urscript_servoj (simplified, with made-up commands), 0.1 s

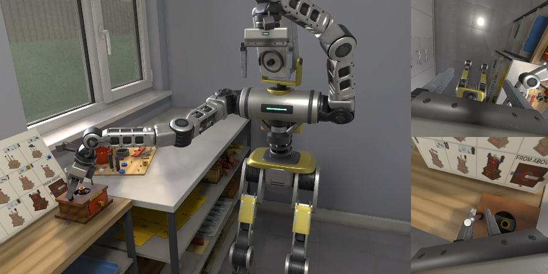R joints 79 10 74 46 107 67 7, 572 -596 99, 24 -41 -88, -86 -50 0, 25. L joints 147 -3 -116 43 -32 115 -134, 404 13 485, 0 0 -100, 0 -100 0, 110. Torso joints 359. Base. Camera 1306 192 624, -88 -35 -33, -36 93 -3
right: servoj([1.3838, 0.1712, 1.2922, 0.8041, 1.8651, 1.1720, 0.1192])
right: rq_move(197)
left: servoj([2.5624, -0.0533, -2.0199, 0.7464, -0.5504, 2.0082, -2.3400])
left: rq_move(0)
set_torso([0.359])
set_base([0.000, 0.000, 0.0000])

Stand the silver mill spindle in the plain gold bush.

right: servoj([1.4384, 0.1709, 1.2696, 0.8125, 1.8405, 1.2216, 0.1084])
left: servoj([2.5631, -0.0523, -2.0198, 0.7485, -0.5502, 2.0074, -2.3394])
